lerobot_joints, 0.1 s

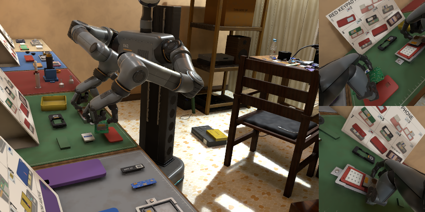R joints 105 15 -88 63 -107 92 -73, 576 108 24, 1 0 -100, 78 -62 1, 16, tips 17 24 108, 26 68 109, 6 44 67, -13 41 60. L joints 49 53 -20 79 81 -80 -17, 676 295 45, -8 -8 -99, -77 64 1, 21, tips 17 -20 107, 26 -71 109, 6 -44 66, -13 -42 59. Torso joints 465. Base. Camera 1321 948 450, -79 -52 -34, -56 82 6
{"right_j1.pos": 104.7, "right_j2.pos": 15.0, "right_j3.pos": -88.1, "right_j4.pos": 63.4, "right_j5.pos": -106.9, "right_j6.pos": 92.4, "right_j7.pos": -72.9, "right_grip.pos": 16, "right_thumb_x.pos": 17.2, "right_thumb_y.pos": 23.8, "right_thumb_z.pos": 107.5, "right_index_x.pos": 25.9, "right_index_y.pos": 68.0, "right_index_z.pos": 108.8, "right_middle_x.pos": 5.6, "right_middle_y.pos": 44.0, "right_middle_z.pos": 67.3, "right_ring_x.pos": -13.3, "right_ring_y.pos": 41.3, "right_ring_z.pos": 60.1, "left_j1.pos": 49.2, "left_j2.pos": 53.1, "left_j3.pos": -20.5, "left_j4.pos": 79.2, "left_j5.pos": 80.7, "left_j6.pos": -80.5, "left_j7.pos": -16.6, "left_grip.pos": 22, "left_thumb_x.pos": 16.5, "left_thumb_y.pos": -20.3, "left_thumb_z.pos": 107.5, "left_index_x.pos": 26.2, "left_index_y.pos": -71.5, "left_index_z.pos": 109.0, "left_middle_x.pos": 5.6, "left_middle_y.pos": -44.1, "left_middle_z.pos": 65.9, "left_ring_x.pos": -13.4, "left_ring_y.pos": -41.8, "left_ring_z.pos": 59.3, "t1.pos": 464.9, "forward.pos": 0.0, "left.pos": 0.0, "turn_left.pos": 0.0}

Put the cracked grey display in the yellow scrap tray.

{"right_j1.pos": 105.6, "right_j2.pos": 16.4, "right_j3.pos": -87.6, "right_j4.pos": 63.1, "right_j5.pos": -105.7, "right_j6.pos": 95.0, "right_j7.pos": -71.5, "right_grip.pos": 14, "right_thumb_x.pos": 17.4, "right_thumb_y.pos": 25.1, "right_thumb_z.pos": 106.7, "right_index_x.pos": 25.9, "right_index_y.pos": 65.2, "right_index_z.pos": 108.4, "right_middle_x.pos": 5.6, "right_middle_y.pos": 44.0, "right_middle_z.pos": 67.7, "right_ring_x.pos": -13.2, "right_ring_y.pos": 41.3, "right_ring_z.pos": 60.0, "left_j1.pos": 49.3, "left_j2.pos": 53.0, "left_j3.pos": -20.5, "left_j4.pos": 79.1, "left_j5.pos": 80.7, "left_j6.pos": -80.4, "left_j7.pos": -16.6, "left_grip.pos": 7, "left_thumb_x.pos": 17.2, "left_thumb_y.pos": -23.2, "left_thumb_z.pos": 106.9, "left_index_x.pos": 26.3, "left_index_y.pos": -68.7, "left_index_z.pos": 107.9, "left_middle_x.pos": 5.6, "left_middle_y.pos": -44.1, "left_middle_z.pos": 66.6, "left_ring_x.pos": -13.3, "left_ring_y.pos": -41.9, "left_ring_z.pos": 59.2, "t1.pos": 465.0, "forward.pos": -0.1, "left.pos": 0.0, "turn_left.pos": 0.0}
